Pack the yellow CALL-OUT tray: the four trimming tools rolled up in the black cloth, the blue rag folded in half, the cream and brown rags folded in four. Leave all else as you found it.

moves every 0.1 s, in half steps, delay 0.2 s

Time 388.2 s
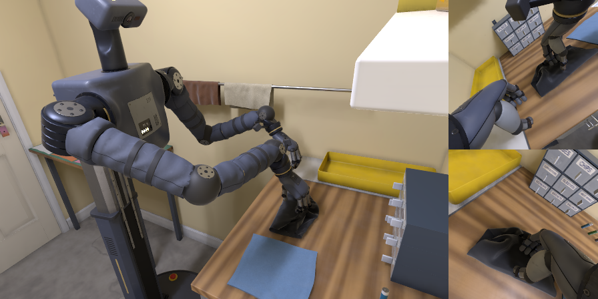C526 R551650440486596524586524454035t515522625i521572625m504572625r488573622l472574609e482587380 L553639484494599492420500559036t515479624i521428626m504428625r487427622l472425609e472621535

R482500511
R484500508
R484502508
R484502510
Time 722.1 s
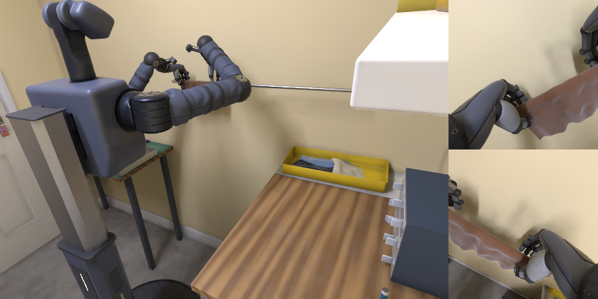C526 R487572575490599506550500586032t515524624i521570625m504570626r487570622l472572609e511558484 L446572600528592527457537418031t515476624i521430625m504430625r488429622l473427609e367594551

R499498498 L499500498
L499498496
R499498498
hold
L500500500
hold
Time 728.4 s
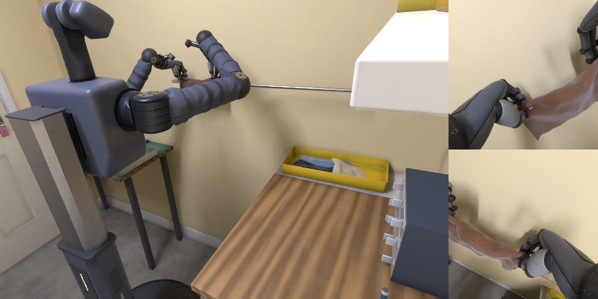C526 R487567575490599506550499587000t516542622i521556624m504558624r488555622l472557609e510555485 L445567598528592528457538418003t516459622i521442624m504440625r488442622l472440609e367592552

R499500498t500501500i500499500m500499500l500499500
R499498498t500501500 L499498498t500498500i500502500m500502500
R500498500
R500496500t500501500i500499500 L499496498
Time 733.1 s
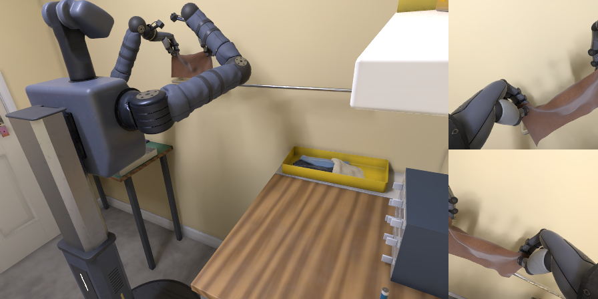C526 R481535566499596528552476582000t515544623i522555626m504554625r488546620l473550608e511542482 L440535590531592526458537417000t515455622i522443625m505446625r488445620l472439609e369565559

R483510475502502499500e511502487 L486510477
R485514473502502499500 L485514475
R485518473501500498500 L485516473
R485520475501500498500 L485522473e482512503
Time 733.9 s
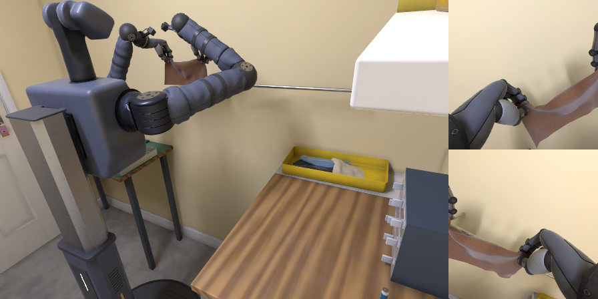C526 R475541555502594533552471580000t515544623i522555626m504554625r488546620l473550608e515546477 L434541579531591525459537417000t515455622i522443625m505446625r488445620l472439609e363571560

R500500500
hold
hold
hold
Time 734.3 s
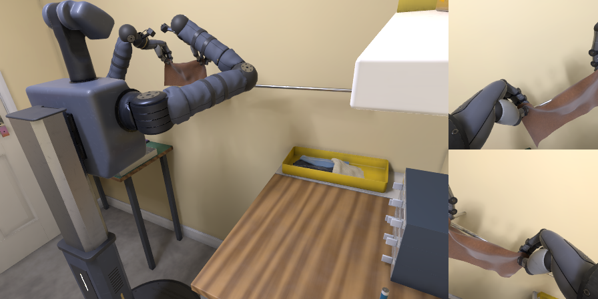C526 R475542554502595533552471580000t515544623i522555626m504554625r488546620l473550608e516547477 L434542578531592525458537417000t515455622i522443625m505446625r488445620l472439609e361571560

hold
hold
hold
hold
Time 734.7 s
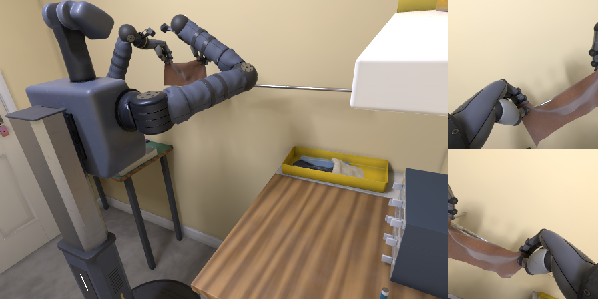C526 R475542554502595532552471581000t515544623i522555626m504554625r488546620l473550608e515547477 L433542578531592525458537417000t515455622i522443625m505446625r488445620l472439609e361571560

hold
B500500496
B500500487
B500500476
R505500497 L503500497 B500500466
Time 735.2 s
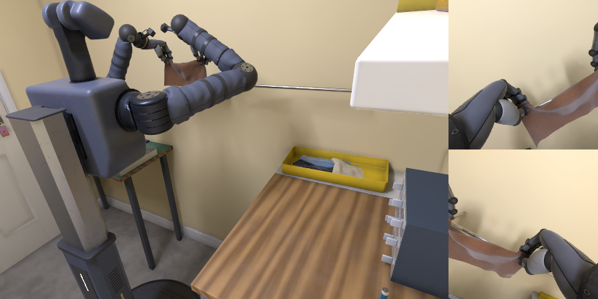C526 R475542554502595532552471580000t515544623i522555626m504554625r488546620l473550608e516547477 L434542578531592525458537417000t515455622i522443625m505446625r488445620l472439609e362571560

L505500497 B500500457
B500500449
B500500442
R499500498 L501500498 B500500435
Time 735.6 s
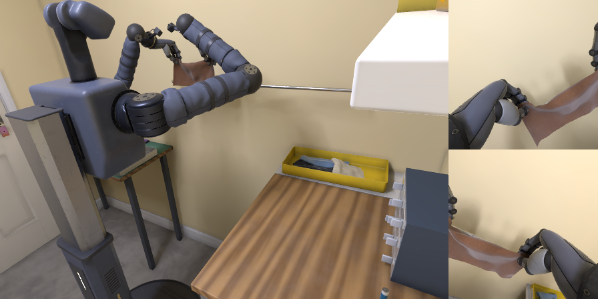C526 R486542545506595532560471575000t515544623i522555626m504554625r488546620l473550608e519547464 L447542573534592522450537421000t515455622i522443625m505446625r488445620l472439609e374571562

B500500429
R501500496500502500500 B500500425
B500500423
R499498498 B500500421
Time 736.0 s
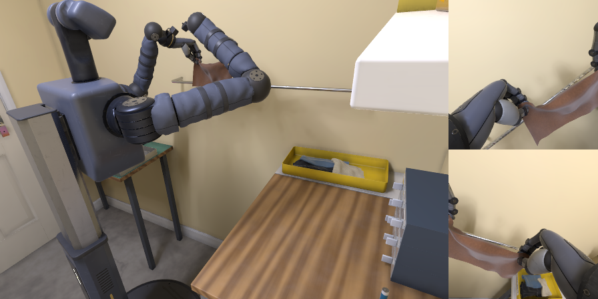C526 R505542525512595530573471562000t515544623i522555626m504554625r488546620l473550608e521547439 L472542560537592515436537433000t515455622i522443625m505446625r488445620l472439609e398571563

B500500420
B500500421
B500500424
B500500427
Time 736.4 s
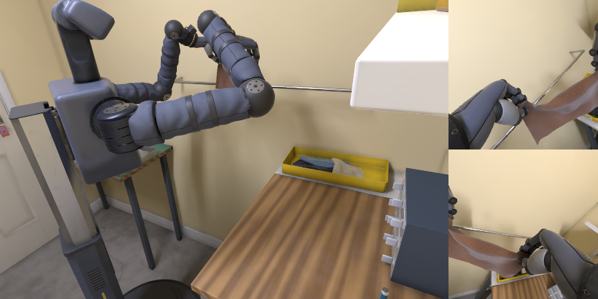C526 R522542494519595526586471542000t515544623i522555626m504554625r488546620l473550608e517547407 L499542536540592505422537450000t515455622i522443625m505446625r488445620l472439609e428571558

B500500432
B500500438
B500500445
R499500502 B500500453
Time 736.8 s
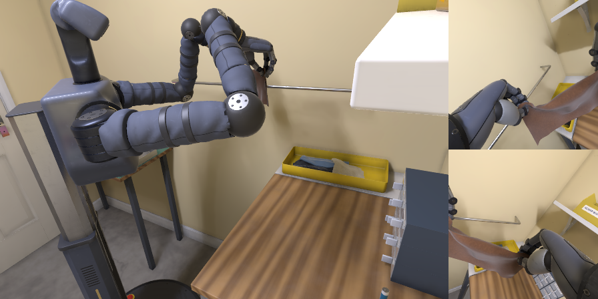C526 R531542463524595522593471522000t515544623i522555626m504554625r488546620l473550608e507547380 L518542509540592496412537469000t515455622i522443625m505446625r488445620l472439609e453571546

B500500462
R499500504 L499500504 B500500471
B500500481
B500500491
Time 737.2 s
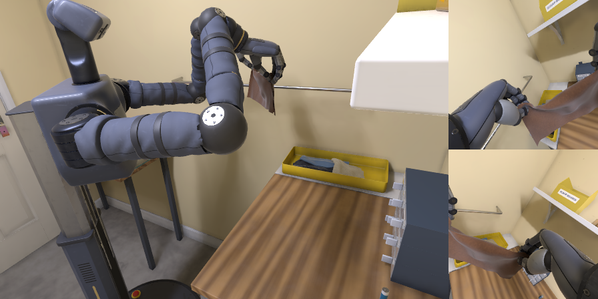C526 R533542442527595518595471508000t515544623i522555626m504554625r488546620l473550608e497547363 L527542490539592491409537482000t515455622i522443625m505446625r488445620l472439609e468571536

R499500504 L497498505
hold
hold
R500498500500498500500 L500500500
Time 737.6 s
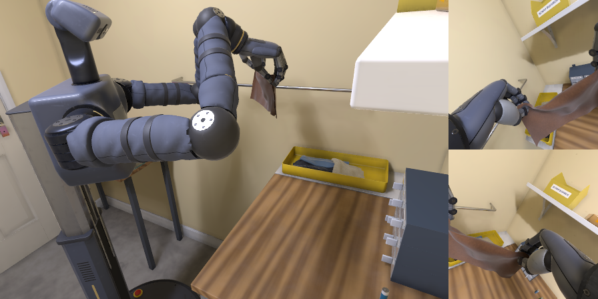C526 R533542437528595517596471504000t515544623i522555626m504554625r488546620l473550608e494547360 L529542485538592489408537485000t515455622i522443625m505446625r488445620l472439609e472571533

hold
R499500498
hold
hold
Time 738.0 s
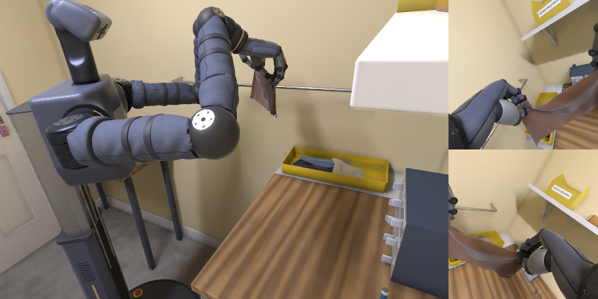C526 R533542438528595517596471505000t515544623i522555626m504554625r488546620l473550608e494547360 L529542485539592489408537485000t515455622i522443625m505446625r488445620l472439609e472571533

hold
hold
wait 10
R502504501 L500504500
R512522505500494500500 L501522502500496500500
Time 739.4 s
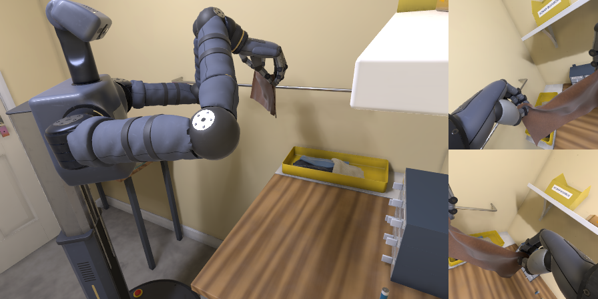C526 R533542438528595517596471505000t515544623i522555626m504554625r488546620l473550608e494547360 L529542485539592489408537485000t515455622i522443625m505446625r488445620l472439609e472571533

R523542508500488500500 L503542503500490500500
R529550509500488500500 L505552505500488500500
R529552509500488500500 L505552505500488500500
R527552509500486500500 L505550505498490501500
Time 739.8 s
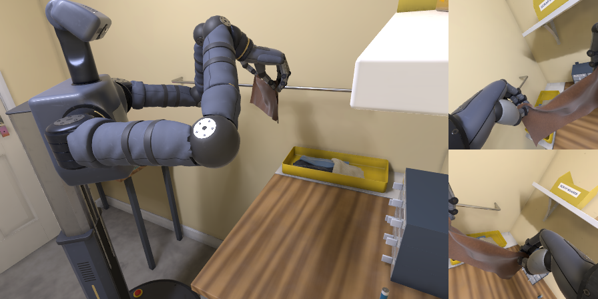C526 R537548439526595518595471511000t515544623i522555626m504554625r488546620l473550608e494550359 L529548486539592491409537481000t515455622i522443625m505446625r488445620l472439609e471574534

R527552509500486500500 L503550503498490501500
R527552509502488499500 L503552503500488500500
R527552509502488499500 L503552505500488500500
R529552509500488500500 L505552505500488500500
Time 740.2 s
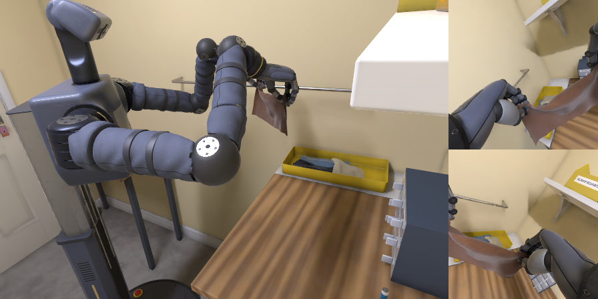C526 R543559442524595521594472520000t515544623i522555626m504554625r488546620l473550608e494558357 L530559487540592493411537473000t515455622i522443625m505446625r488445620l472439609e468582535

R529552509499488498500e494526493 L505552505500490500500
R527550509499486498500e494524493 L503552505499490498500
R527550509500486500500e495526495 L503552503500488500500
R528552511502486499500e496526499 L503550503500488500500
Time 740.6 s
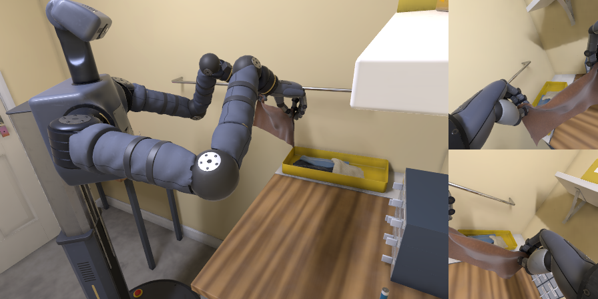C526 R549571444523595523591471529000t515544623i522555626m504554625r488546620l473550608e493565355 L531571488540591497414537466000t515455622i522443625m505446625r488445620l472439609e464589536

R525548510502488499500 L505546503500490500500
R516530504 L503530503500494500500
hold
hold
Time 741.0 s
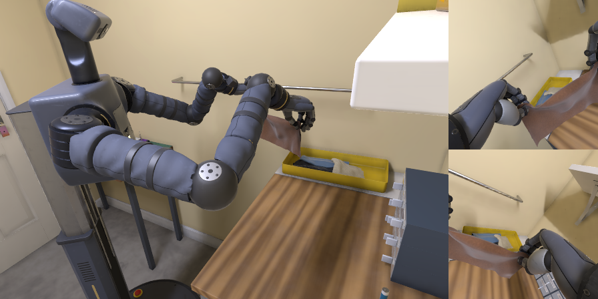C526 R555582446520595525588471537000t515544623i522555626m504554625r488546620l473550608e492571355 L532582489541591500417537459000t515455622i522443625m505446625r488445620l472439609e461595536

hold
hold
hold
L502500499
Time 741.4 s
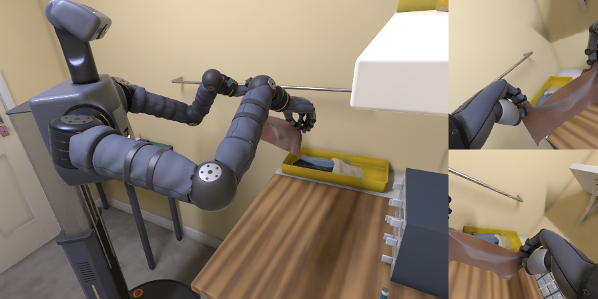C526 R555582446520595526588471537000t515544623i522555626m504554625r488546620l473550608e492571355 L532582489541591500417537458000t515455622i522443625m505446625r488445620l472439609e460596536

R500500500
R500500500
hold
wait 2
Le500518484
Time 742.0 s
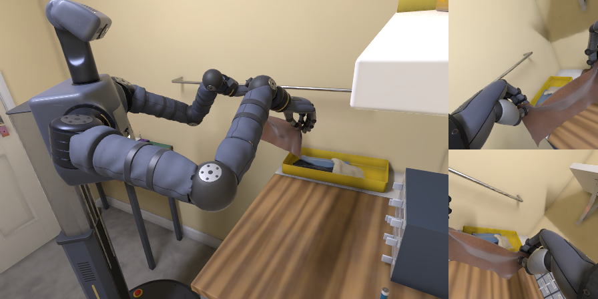C526 R555582446520595526588471537000t515544623i522555626m504554625r488546620l473550608e492571355 L532582489541591500417537458000t515455622i522443625m505446625r488445620l472439609e460596536

L500498500e497542455
Le494554437
Le493552432
L499502498e493548425
